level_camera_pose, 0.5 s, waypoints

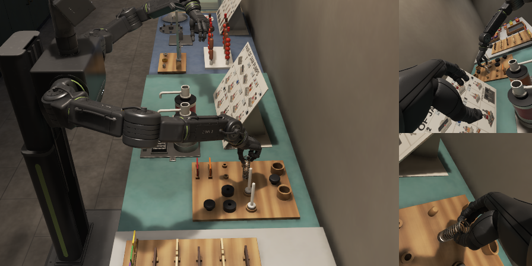R 157 861 1044, 0 100 0, 85 0 52, 18, tips 12 22 104, 20 52 106, 5 53 105, -8 34 52, -17 33 47. L -13 622 1514, 0 92 -39, -51 34 79, 54, tips 13 -6 105, 20 -73 105, 6 -73 105, -8 -34 55, -18 -33 50. Base. Camera 957, 0 58 81, 100 1 0
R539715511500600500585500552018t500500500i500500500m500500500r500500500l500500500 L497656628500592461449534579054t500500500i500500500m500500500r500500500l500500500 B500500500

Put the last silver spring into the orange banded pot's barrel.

R539705511500600500585500552003t502516495i499492497m500494497r500500498l500500498
